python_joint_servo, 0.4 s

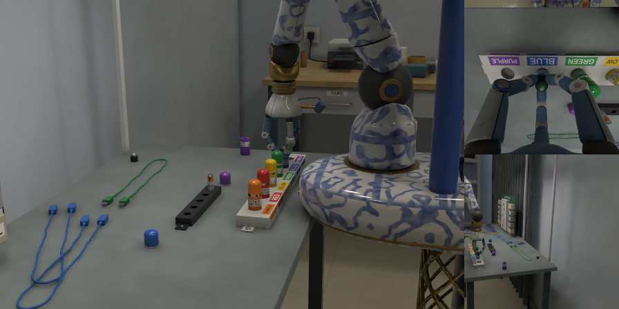R joints -16 18 -51 140 26 30 -117, 306 -156 70, 0 -2 -100, 50 87 -2, 16, tips 0 -16 146, 14 8 146, -14 8 145. Torso joints 507. Base. Camera 16 1306 489, 27 -92 -28, -96 -27 -2
arm.servo_j([-0.275, 0.313, -0.895, 2.448, 0.461, 0.530, -2.047])
arm.gripper.move(0.016)
arm.move_thumb(0.000, -0.016, 0.146)
arm.move_index(0.014, 0.008, 0.146)
arm.move_middle(-0.014, 0.008, 0.145)
torso.move(0.507)
base.move(0.000, 0.000, 0.000)

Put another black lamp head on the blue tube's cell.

arm.servo_j([-0.277, 0.310, -0.898, 2.447, 0.457, 0.533, -2.043])
arm.gripper.move(0.021)
arm.move_thumb(0.000, -0.019, 0.146)
arm.move_index(0.016, 0.010, 0.147)
arm.move_middle(-0.017, 0.010, 0.146)
